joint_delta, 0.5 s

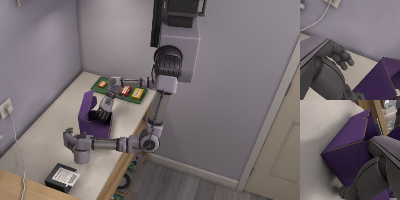R joints -8 -6 92 44 -68 -117, 388 -93 21, 46 14 -88, -10 99 11, 36, tips 14 22 124, 23 76 125, 5 70 125, -13 68 122, -33 69 109. L joints 3 20 85 91 -63 -6, 466 183 165, -16 -91 -38, -99 17 1, 56, tips 15 -11 125, 24 -82 126, 5 -82 125, -14 -83 122, -35 -82 110. Torso joints 679. Base. Camera 112 1337 1380, -1 -77 -64, -100 -5 7

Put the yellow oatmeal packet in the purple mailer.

R435499636510456557498t500500501i499495500m500501500r500502500l499501500 L503503495505499497501t500501500i500500500m500500500r500500500l500500500 B500500500
